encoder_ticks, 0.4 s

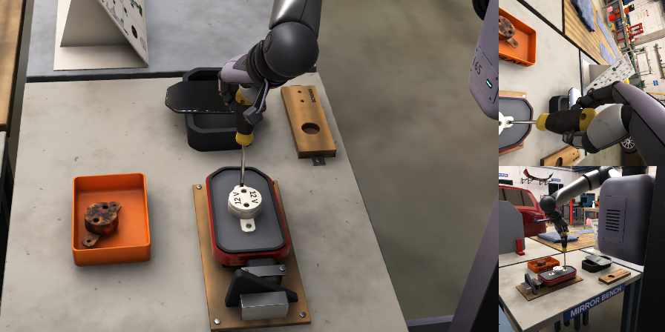R joints 119 15 56 102 92 97 -59, 460 -70 228, -21 -21 -95, 63 -77 3, 25, tips 9 18 104, 21 55 105, 5 56 104, -8 36 47. Torso joints 810. Base. Camera 665 871 969, -17 -73 -67, -98 18 6
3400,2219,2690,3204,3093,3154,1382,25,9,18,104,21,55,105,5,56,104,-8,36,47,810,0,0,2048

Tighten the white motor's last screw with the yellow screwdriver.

3368,2129,2578,2905,3495,3244,1703,10,15,46,95,18,41,100,5,42,98,-8,36,47,810,0,0,2048
